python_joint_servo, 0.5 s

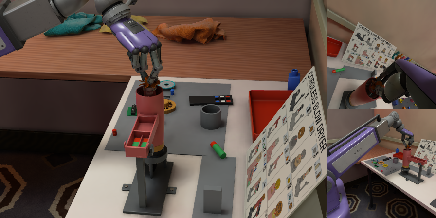R joints -21 113 88 -27 -81 38, 660 156 263, 6 -5 -100, 93 -35 7, 9, tips 16 37 121, 24 61 122, 7 62 123, -8 29 64, -17 31 56. Torso joints 498. Base. Camera 1076 -865 795, -31 82 -49, 94 33 -4
arm.servo_j([-0.369, 1.970, 0.088, -0.472, -1.422, 0.661])
arm.gripper.move(0.009)
arm.move_thumb(0.016, 0.037, 0.121)
arm.move_index(0.024, 0.061, 0.122)
arm.move_middle(0.007, 0.062, 0.123)
arm.move_ring(-0.008, 0.029, 0.064)
arm.move_little(-0.017, 0.031, 0.056)
torso.move(0.498)
base.move(0.000, 0.000, 0.000)

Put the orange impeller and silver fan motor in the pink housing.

arm.servo_j([-0.370, 1.948, 0.083, -0.474, -1.402, 0.672])
arm.gripper.move(0.000)
arm.move_thumb(0.018, 0.054, 0.114)
arm.move_index(0.022, 0.054, 0.121)
arm.move_middle(0.006, 0.051, 0.119)
arm.move_ring(-0.008, 0.029, 0.062)
arm.move_little(-0.016, 0.031, 0.057)
